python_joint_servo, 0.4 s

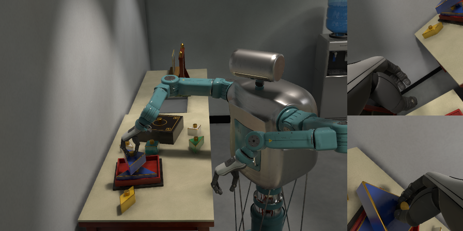R joints 103 43 -100 95 -124 79 -93, 604 -264 165, 0 0 -100, 87 -49 0, 15, tips 15 31 124, 22 59 125, 3 63 126. L joints -13 110 24 136 78 -48 44, 421 270 226, 0 0 -100, -94 35 0, 28, tips 15 -25 124, 21 -68 125, 4 -68 125. Torso joints 280. Base. Camera 1022 1224 1032, -36 -84 -41, -90 42 -6
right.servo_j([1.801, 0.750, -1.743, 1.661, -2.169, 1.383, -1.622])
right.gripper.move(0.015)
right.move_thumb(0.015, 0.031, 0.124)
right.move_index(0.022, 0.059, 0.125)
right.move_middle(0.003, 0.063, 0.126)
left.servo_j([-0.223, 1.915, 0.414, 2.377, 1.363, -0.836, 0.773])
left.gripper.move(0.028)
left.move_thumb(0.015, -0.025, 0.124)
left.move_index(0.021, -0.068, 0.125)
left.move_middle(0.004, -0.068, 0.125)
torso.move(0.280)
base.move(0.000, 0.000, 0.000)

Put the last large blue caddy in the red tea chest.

right.servo_j([1.766, 0.753, -1.746, 1.456, -2.176, 1.379, -1.595])
right.gripper.move(0.001)
right.move_thumb(0.017, 0.048, 0.119)
right.move_index(0.021, 0.049, 0.121)
right.move_middle(0.004, 0.055, 0.122)
left.servo_j([-0.220, 1.912, 0.412, 2.378, 1.364, -0.838, 0.771])
left.move_index(0.022, -0.068, 0.125)
